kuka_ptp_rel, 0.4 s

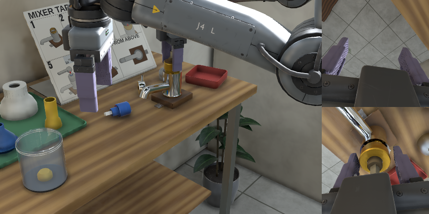R joints -5 2 33 89 -44 -84 -19, 343 -412 976, 0 0 -100, 50 -86 0, 63. L joints 4 -2 -18 105 -3 -109 20, 427 114 1134, 0 0 -100, 0 -100 0, 94. Torso joints 744. Base. Camera 238 740 1453, 11 -87 -48, -99 -12 0

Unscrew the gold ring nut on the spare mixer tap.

R: PTP_REL {A1 -0.82, A2 -3.59, A3 -1.28, A4 2.50, A5 22.83, A6 -1.17, A7 24.89}
